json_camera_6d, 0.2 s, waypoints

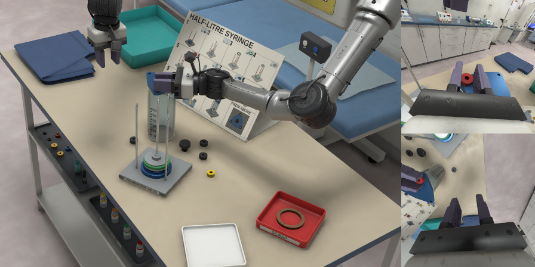R -258 -207 1715, -6 80 59, -85 27 -45, 33. L -123 -152 1807, -100 -5 4, 6 -59 80, 24. Base. Camera 1191, 6 -80 -59
{"right": {"position": [-0.258, -0.207, 1.715], "rotation": [0.523, 0.532, -0.666, -0.850, 0.269, -0.453], "gripper": 0.033}, "left": {"position": [-0.123, -0.152, 1.807], "rotation": [0.011, -0.806, -0.592, 0.061, -0.591, 0.805], "gripper": 0.024}, "base": [0.000, 0.000, 0.000]}

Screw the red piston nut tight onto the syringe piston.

{"right": {"position": [-0.258, -0.207, 1.715], "rotation": [0.523, 0.532, -0.666, -0.850, 0.269, -0.453], "gripper": 0.033}, "left": {"position": [-0.123, -0.156, 1.803], "rotation": [0.010, -0.806, -0.592, 0.061, -0.590, 0.805], "gripper": 0.013}, "base": [0.000, 0.000, 0.000]}
